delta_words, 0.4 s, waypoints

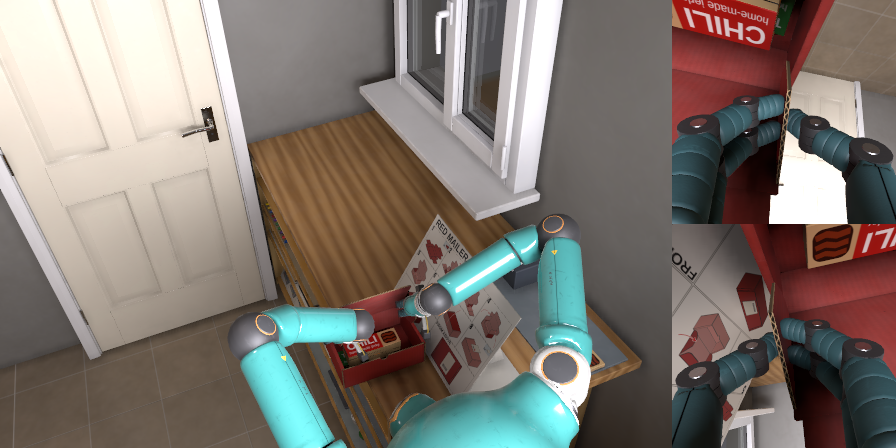R 97 1234 1124, -19 77 61, -98 -9 -19, 0, tips 0 -8 144, 12 4 145, -12 8 145. L -94 1233 1053, -25 77 58, -87 8 -48, 0, tips 0 7 143, 12 -6 144, -12 -8 145. Base. Camera 1389, -5 64 77, 100 8 0

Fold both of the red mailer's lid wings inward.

R right 6 down 21 near 13 tipaway 12 ccw 2 tipleft 3t500521489i500485491m500484492 L right 5 down 20 near 14 tipaway 11 cw 2 tipleft 5t500483491i500512494m500516492 B500500500
